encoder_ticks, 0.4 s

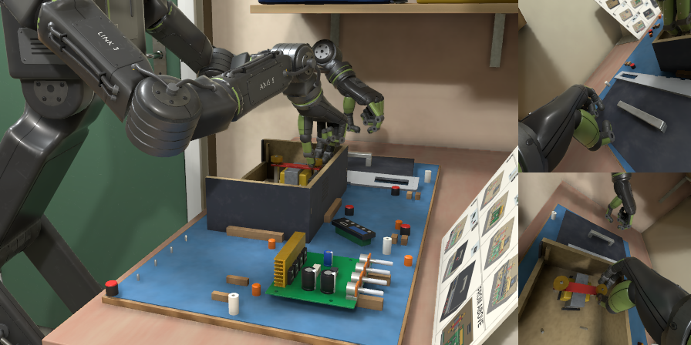R joints 50 25 -62 98 53 -65 4, 476 0 91, -1 0 -100, 55 84 0, 15, tips 15 32 124, 24 63 125, 5 61 125, -10 40 60, -21 40 55. L joints 34 37 -25 82 66 -59 -29, 582 241 86, 13 -12 -98, -75 63 -17, 11, tips 18 -28 106, 18 -66 108, 6 -43 74, -10 -40 66, -22 -39 60. Torso joints 443. Base. Camera 500 -1087 390, -12 95 -29, 99 12 -1
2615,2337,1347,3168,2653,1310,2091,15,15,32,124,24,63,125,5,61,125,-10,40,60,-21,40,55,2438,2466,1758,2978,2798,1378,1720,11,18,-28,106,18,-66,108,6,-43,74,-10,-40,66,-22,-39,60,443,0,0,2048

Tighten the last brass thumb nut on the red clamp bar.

2609,2337,1343,3187,2602,1305,2166,27,15,25,124,24,70,126,6,69,125,-10,40,63,-21,40,56,2439,2465,1757,2976,2798,1378,1719,11,18,-28,106,18,-66,108,6,-43,75,-10,-40,66,-21,-39,60,443,0,0,2048
